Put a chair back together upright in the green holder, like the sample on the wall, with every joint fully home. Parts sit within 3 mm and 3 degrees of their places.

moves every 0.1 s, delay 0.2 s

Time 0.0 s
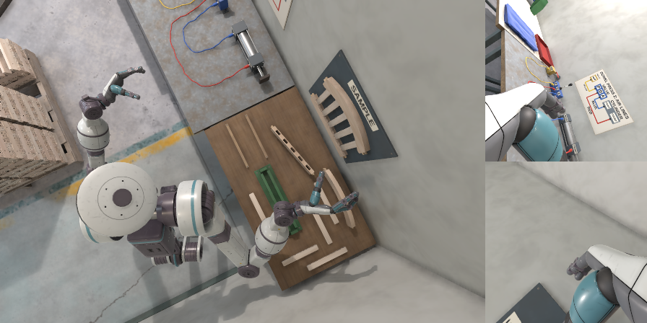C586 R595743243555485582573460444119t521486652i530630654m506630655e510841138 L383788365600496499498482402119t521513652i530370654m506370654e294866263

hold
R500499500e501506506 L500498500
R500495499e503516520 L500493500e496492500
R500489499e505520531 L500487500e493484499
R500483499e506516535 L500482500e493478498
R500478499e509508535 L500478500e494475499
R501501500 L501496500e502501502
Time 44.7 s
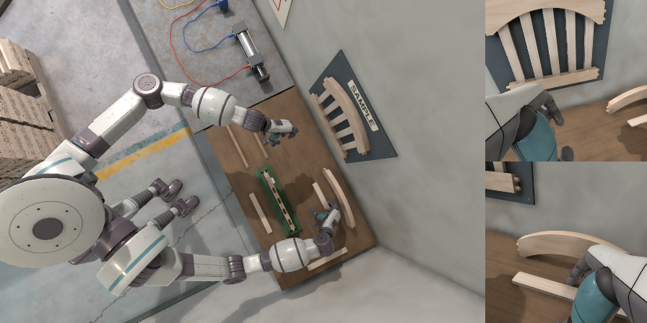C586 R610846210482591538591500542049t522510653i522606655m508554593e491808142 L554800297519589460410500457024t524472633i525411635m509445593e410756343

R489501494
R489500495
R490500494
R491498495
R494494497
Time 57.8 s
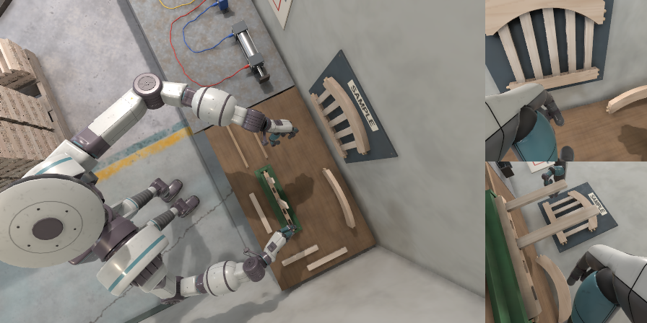C586 R562821179570570511538449577049t521511653i521605654m508554593e414825115 L554800297519589460410500457024t524472633i525411635m509445593e410756343

R521504484509516507500e511520545
R521505486510516507500e514518546
R521505487510516507500e516512536
R521504487509516507500e517508527
R521503488509516507500e519505521
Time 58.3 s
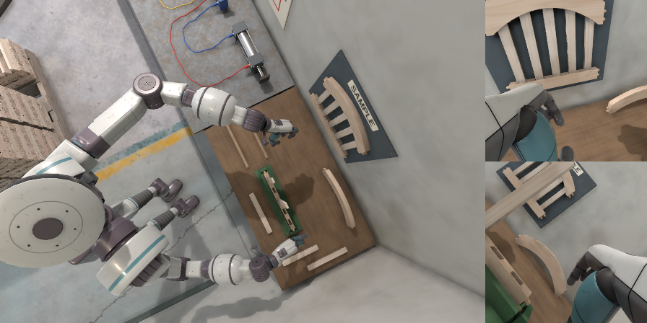C586 R573825171562578507564444552049t521511653i521605654m508554593e419836137 L554800297520589460410500457024t524472633i525411635m509445593e410756343

R521503489509516507500e520505522
R521502490509516506500e520503521
R520502490509516506500e520503522
R520502491509516506500e522503529
R519502492509517506500e522502525
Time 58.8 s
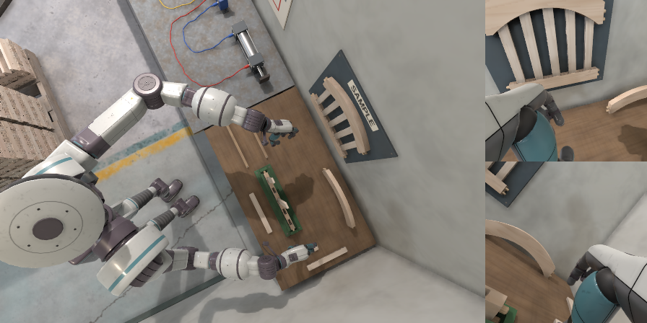C586 R583827164553585505582447521049t521511653i521605654m508554593e429838148 L554800297519589460410500457024t524472633i525411635m509445593e410756343

R519501493508517506500e523500525
R518501492508517506500e523499526
R517501493509517505500e523498521
R516501493508517505500e523497523
R516501493508517505500
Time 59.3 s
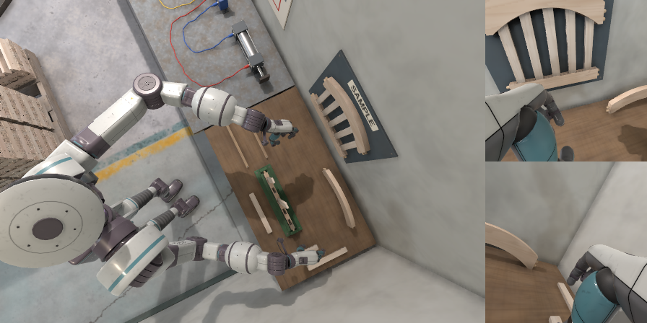C586 R593829160545589506589456487049t521511653i521605654m508554593e441839161 L554800297519589460410500457024t524472633i525411635m509445593e410756343

R516500494508517505500e526494531
R515501495508517506500e524493516
R514500494508517505500e525492515
R513500493508517505500e525491524
R512502494508517505500
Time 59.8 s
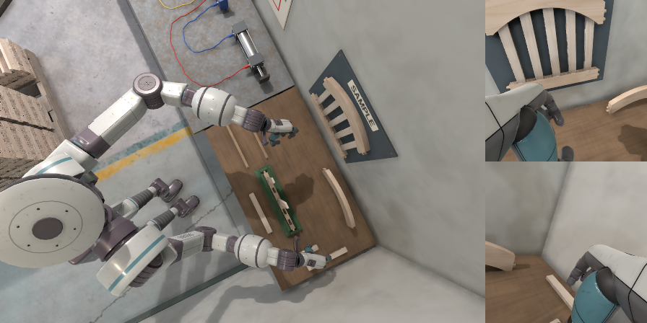C586 R601830156538592509583470454049t521511653i521605654m508554593e454836173 L554800297519589460410500457024t524472633i525411635m509445593e410756343

R512501494507517505500 L500500501
R511502494507517505500
R511503494507518505500
R510504493507518505500
R509505492507517504500
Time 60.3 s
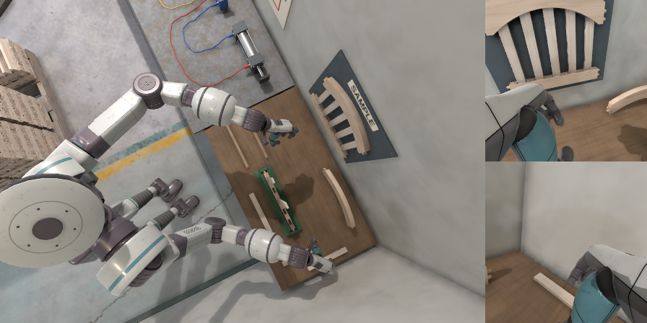C586 R607831153534593512567486427049t521511653i521605654m508554593e467831186 L554800297519589460410500457024t524472633i525411635m509445593e410756343

R508509491506514504500
R507512491504511503500
R505508494
R502502497500502501500
hold
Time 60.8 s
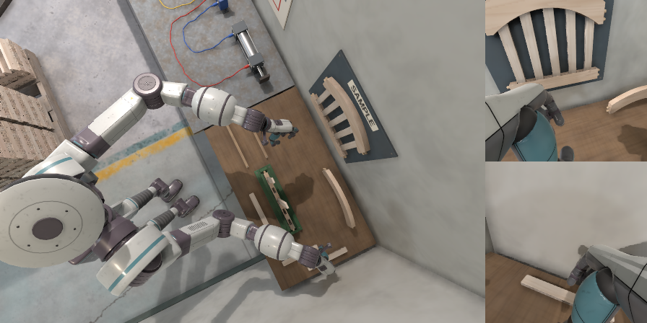C586 R611835149531594515545500411049t521511653i521605654m508554593e477824194 L554800297519589460410500457024t524472633i525411635m509445593e410756343

hold
R502507496
R505514493499500499500
R505519491
R504519493
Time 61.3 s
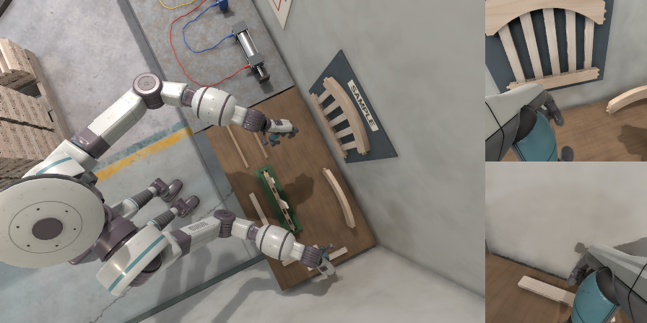C586 R612836148531594515543500410049t521511653i521605654m508554593e478823194 L554800297520589460410500457024t524472633i525411635m509445593e410756343

R502516495
R501513499
R498508505
R496503509
R495500511
